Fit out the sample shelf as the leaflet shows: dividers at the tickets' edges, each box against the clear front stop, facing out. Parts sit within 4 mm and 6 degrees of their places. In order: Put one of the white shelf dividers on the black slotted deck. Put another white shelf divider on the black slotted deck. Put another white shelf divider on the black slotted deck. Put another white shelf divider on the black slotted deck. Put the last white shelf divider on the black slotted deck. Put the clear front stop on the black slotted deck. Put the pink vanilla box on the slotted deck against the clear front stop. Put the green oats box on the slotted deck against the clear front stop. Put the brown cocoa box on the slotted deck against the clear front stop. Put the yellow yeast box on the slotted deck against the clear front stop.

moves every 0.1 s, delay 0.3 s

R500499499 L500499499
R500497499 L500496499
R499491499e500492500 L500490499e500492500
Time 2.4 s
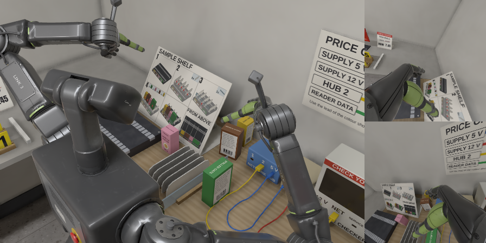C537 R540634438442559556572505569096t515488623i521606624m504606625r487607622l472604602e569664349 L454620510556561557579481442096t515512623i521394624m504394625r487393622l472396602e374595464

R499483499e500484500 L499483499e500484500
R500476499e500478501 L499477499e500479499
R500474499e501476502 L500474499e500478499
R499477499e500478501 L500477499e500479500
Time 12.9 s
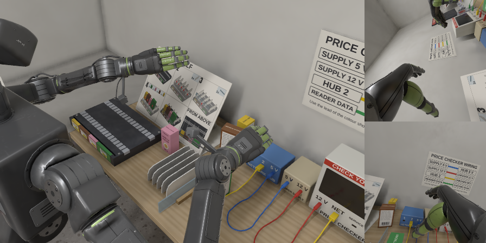C537 R543656429518573566575446539096t515488623i521606624m504606625r487607622l472604602e498663319 L498633493578523558438543566096t515512623i521394624m504394625r487393622l472396602e378658503

L511532450498505521500e536487488
L505528455500505519500e531488488
L501524460501505517500
L497520467502504515500
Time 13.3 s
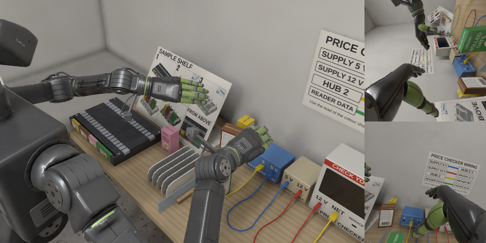C537 R543655429518573566575446539096t515488623i521606624m504606625r487607622l472604602e498663319 L507650469569552550432526568096t515512623i521394624m504394625r487393622l472396602e395653498

L495517472502504513500
L495514478502503510500
L496509484502502507500
L496505490501502505500
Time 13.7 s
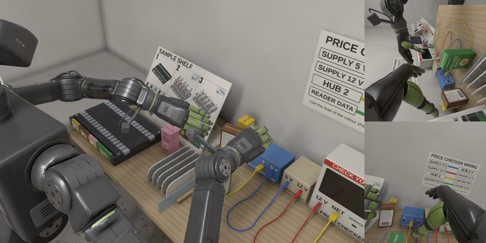C537 R543655429518573566575446539096t515488623i521606624m504606625r487607622l472604602e498663319 L507661454558566548432507573096t515512623i521394624m504394625r487393622l472396602e405649494

L497502495
L498500498500500501500
hold
hold
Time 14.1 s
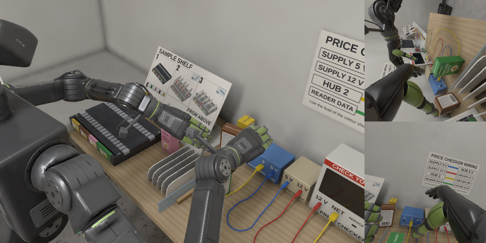C537 R543655429518573566575446539096t515488623i521606624m504606625r487607622l472604602e498663319 L506664449554569548434500575096t515512623i521394624m504394625r487393622l472396602e408648492

hold
hold
L498498500
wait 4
Li501500500m501500500r500516501l500505503
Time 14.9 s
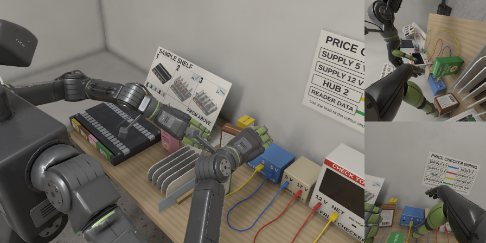C537 R543655429518573566575446539096t515488623i521606624m504606625r487607622l472604602e498663319 L506664449553570548433500575096t515512623i521394624m504394625r487393622l472396602e408647491

Li502500500r500544493l502529507
Lm502500500r502563465l507558492
Li502500500r503549448l507560463
Lr502521456l504535452
Lr501504479
Ll500499489
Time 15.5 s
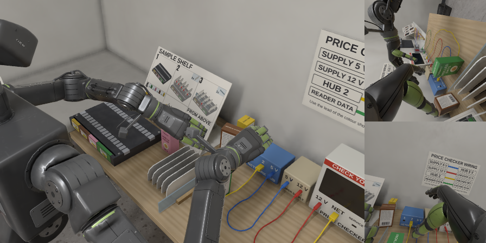C537 R543655429518573566575446539096t515488623i521606624m504606625r487607622l472604602e498663319 L506664449553570548433500575096t515512623i523394624m505394625r488450603l477440605e408647491

Lr500500498l501500498
L498500500r500500498l500500498
L498503500t500497501i500504501m500504500r500500496
L499508500t500488501i500515501m500512500r500500497
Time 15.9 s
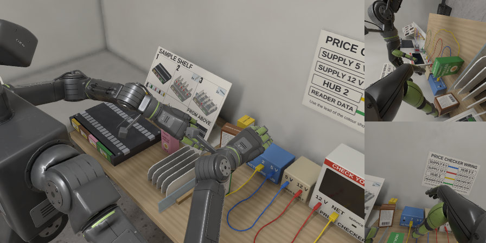C537 R543655429518573566575446539096t515488623i521606624m504606625r487607622l472604602e498663319 L506664449553570548433500575096t515512623i524395624m506394625r490460570l479462562e408647491

L499513499m500512500
L499516499t500487500i500511500m500512500
L499516500t500489500i500511500m500512500
L498516500t500487500i500512500m500512500
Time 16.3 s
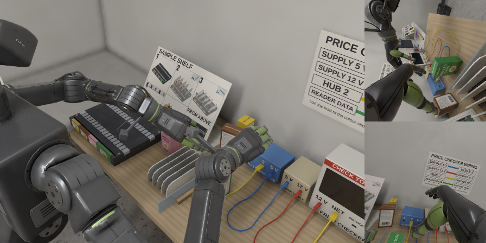C537 R543655429518573566575446539096t515488623i521606624m504606625r487607622l472604602e498663319 L506668449553570548433500575082t515503625i524408626m506404625r490460566l478461560e408650491

L498516500t500486500i500511500m500512500
L499516500t500488500i500512500m500512500
L499517499t500490500i500512500m500512500
L498516499t500491500i500513500m500512500
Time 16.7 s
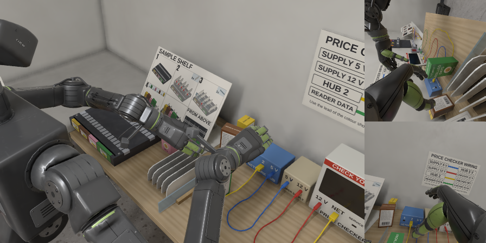C537 R543655429518573566575446539096t515488623i521606624m504606625r487607622l472604602e498663319 L506676449553570548433500575054t515488624i524421626m506418625r490460566l478461560e406654490

L498516500t500491500i500513500m500512500
L499516500500500499500t500490500i500506500m500512500
L499517500t500490500i500506500m500505500
L499515500t500496500i500502500m500502500
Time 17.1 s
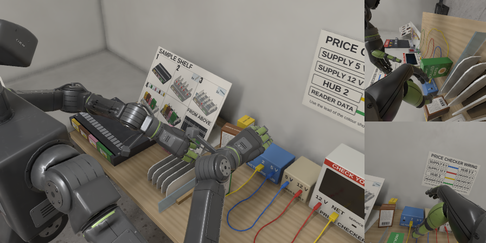C537 R543655429518573566575446539096t515488623i521606624m504606625r487607622l472604602e498663319 L506684449553570548433500575028t515476624i524435626m506433625r490460566l478461560e405659489

L499514499t500494498i499506498m500504498r500500499l501500499
L499512499t500498500i500501500m500503500r500499500l501500500
L498509499t500493498i499504499m500503499r500500499l500500499
L498506500t501484495i499507497m500506497r500500497l500499498
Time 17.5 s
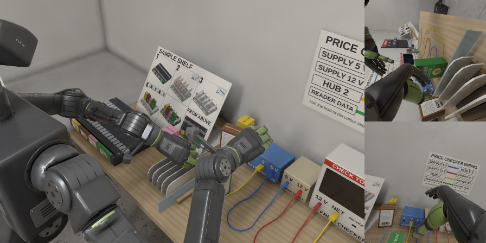C537 R543655429518573566575446539096t515488623i521606624m504606625r487607622l472604602e498663319 L506691449554569548433500575013t515468624i524441625m506439625r490460566l478461560e403663488

L499503501t500499500i500500499m500501500r500501500l500499500
L499500500t501495498i500502499m500504499r500500499l500500499
Lt500507503i501496502m500497502r500500502l500500501
Lt499505502i501496501m500497501
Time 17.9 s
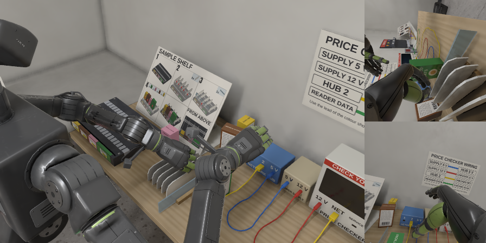C537 R543655429518573566575446539096t515488623i521606624m504606625r487607622l472604602e498663319 L506694449554569548433500575000t516457621i523446623m506445623r490460564l479461558e402665487

Li500496501
hold
hold
Lt500501500
